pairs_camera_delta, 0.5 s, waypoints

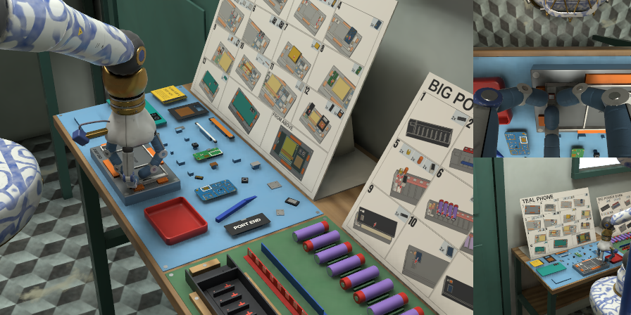R -186 39 1214, 0 84 54, 2 -54 84, 12, tips 0 -14 132, 12 7 133, -12 7 133. Base. Camera 717, 0 -85 -53

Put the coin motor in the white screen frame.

position x=+15 y=-104 z=+152 rotation rx=-0.5 ry=-0.3 rz=-0.4 grip=+1 thumb thumb_x=+0 thumb_y=+0 thumb_z=+0 index index_x=+0 index_y=+0 index_z=+0 middle middle_x=+0 middle_y=+0 middle_z=+0
